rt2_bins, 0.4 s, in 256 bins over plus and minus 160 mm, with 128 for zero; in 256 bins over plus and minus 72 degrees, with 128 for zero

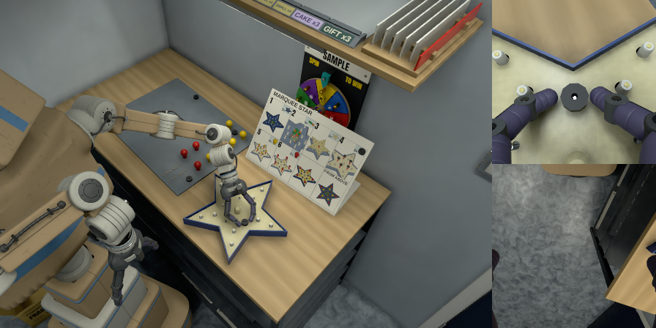R 347 -20 318, 0 0 -100, 0 100 0, 126, tips 0 -74 146, 0 74 147. L 453 358 46, 55 -43 -72, -62 -78 0, 28, tips 0 22 146, 0 -22 146. Base. Camera 718 -253 1158, -25 58 -77, 91 41 1

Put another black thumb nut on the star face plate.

0 128 128 128 128 128 128 0 128 128 128 128 128 128 119 146 147 128 128 133 192 128 130 128 128 127 128 128 128 128
